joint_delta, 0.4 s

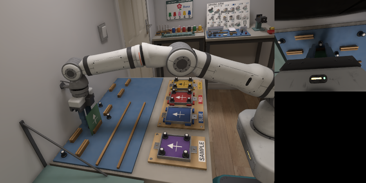R joints -9 60 35 -1 81 13, 802 118 58, 7 0 -100, -6 -100 0, 32. Torso joints 415. Base. Camera 403 676 506, 25 -84 -48, -97 -21 -13

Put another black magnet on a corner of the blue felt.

R501502528500470500500 B500500500
